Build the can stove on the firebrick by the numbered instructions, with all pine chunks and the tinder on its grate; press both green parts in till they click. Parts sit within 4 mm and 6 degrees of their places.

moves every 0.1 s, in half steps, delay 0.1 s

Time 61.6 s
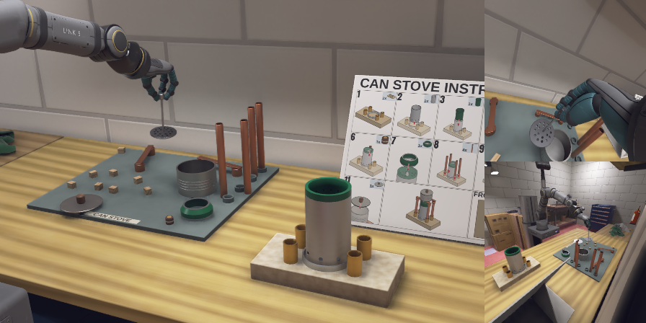C522 R453586572496591542580478556002t514531604i518544605m504549606e396534471

R588470375492514497500
R589472377492512497500
R589472377495512498500e510488442
R592474378495510498500e514492447
R595472379495510498500
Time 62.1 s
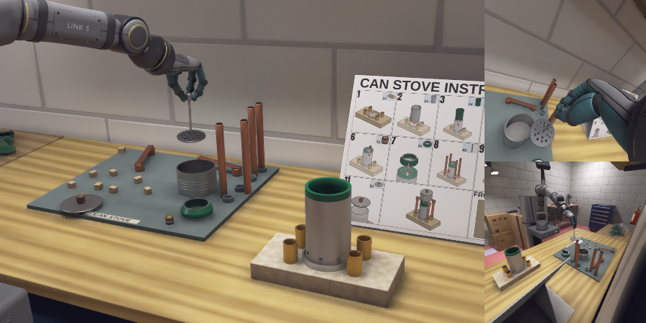C522 R470580548501593538584479549002t514531604i518544605m503548605e397530459

R595474380495510498500
R596474382495510498500
R599476383495508498500
R599480383495508498500
R601482382495508498500
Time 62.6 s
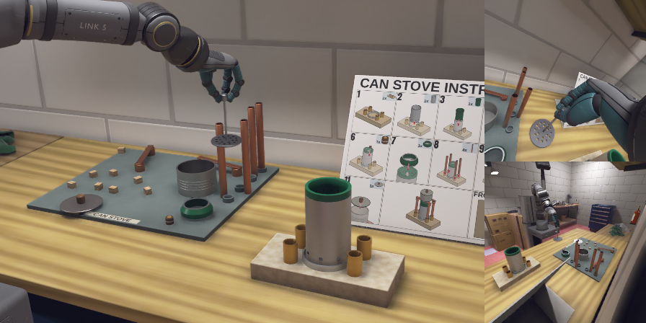C522 R489575525504594534587479545002t514531604i518544605m503548605e400530451

R598486381496508497500
R600490381496506497500
R600494381496506497500
R601496382496506497500t498509497m501492496
R599502383496506497500
